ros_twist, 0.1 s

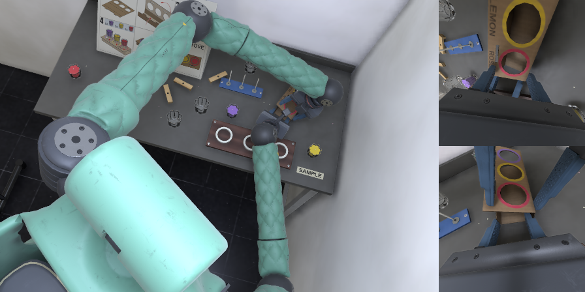R 770 161 16, 77 21 -60, 27 -96 1, 53. L 794 149 58, -20 35 -92, 17 -91 -38, 67. Base. Camera 61 -101 1349, 31 22 -93, 76 -65 10

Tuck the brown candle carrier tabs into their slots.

right_twist: {linear: {x: 0.000, y: 0.000, z: 0.000}, angular: {x: 0.00, y: 0.00, z: 0.00}}
right_gripper: {position: 0.056}
left_twist: {linear: {x: -0.004, y: 0.013, z: -0.017}, angular: {x: -0.44, y: -0.10, z: -0.03}}
left_gripper: {position: 0.068}
cmd_vel: {linear: {x: 0.000, y: 0.000}, angular: {z: 0.00}}
